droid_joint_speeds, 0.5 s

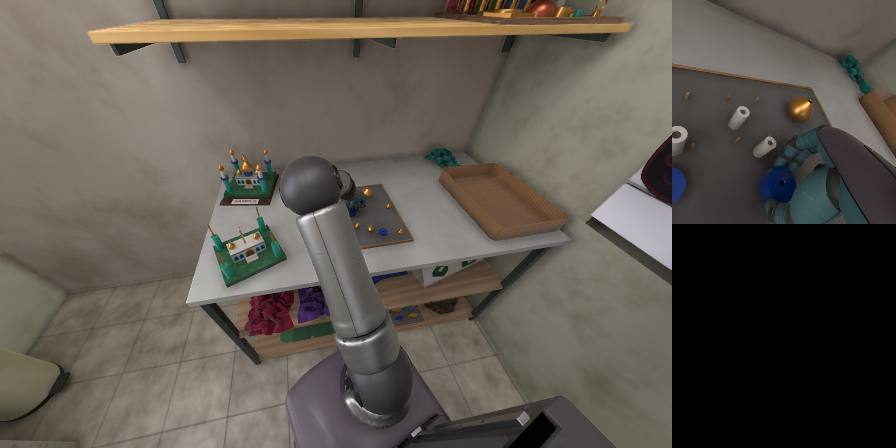R joints -2 42 -33 88 -7 27 49, 593 -268 854, 0 0 -100, 46 -89 -1, 33, tips 15 22 124, 24 70 125, 6 71 125, -10 40 62, -21 39 56. Torso joints 577. Base. Camera 15 114 1466, 62 -33 -71, -47 -88 0

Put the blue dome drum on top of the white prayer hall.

[-0.34, -0.36, 0.05, 0.26, -0.15, -0.02, -0.15, 0.81, 0.000, 0.000, 0.000, 0.000, 0.000, 0.000, 0.000, 0.000, 0.000, 0.000, 0.002, -0.008, -0.001, 0.000, -0.005, 0.000, 0.000, 0.000, 0.000]
